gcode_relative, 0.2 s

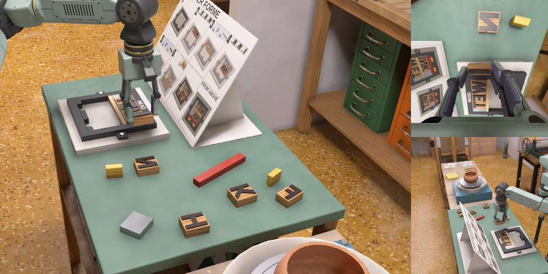R 628 51 100, 1 0 -100, -100 10 -1, 49. Base. Camera 253 -916 713, 41 73 -55, 88 -47 4

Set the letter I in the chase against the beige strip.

G91 G1 X-27.9 Y35.4 Z-2.0 A0.0 B0.0 C0.0 S39.4
